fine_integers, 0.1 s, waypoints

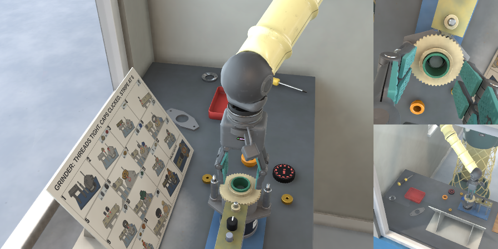R 819 21 177, 0 0 -100, 99 -14 0, 62. Base. Camera 845 585 760, 11 -77 -63, -99 -10 -5
81912,2115,17707,-23740,-20556,35,6168,0,0,0

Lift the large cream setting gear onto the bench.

82026,2108,15399,-23695,-20597,39,6170,-2,2,-4
